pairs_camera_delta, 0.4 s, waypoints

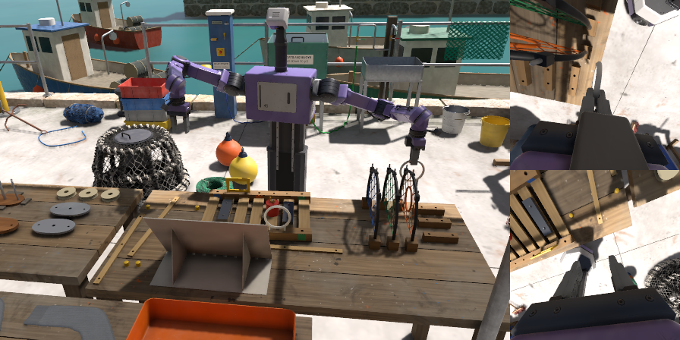R -336 -184 1856, 3 89 46, -95 -12 29, 50. L 696 -37 1798, 4 89 45, 8 -45 89, 9. Base. Camera 1033, -2 -89 -46

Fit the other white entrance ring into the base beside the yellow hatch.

R: position x=+0 y=+1 z=-1 | L: position x=-162 y=-6 z=+25 rotation rx=+0.4 ry=-3.5 rz=-1.3 grip=-9 | base forward=+0 left=+0 turn_left=+0.0
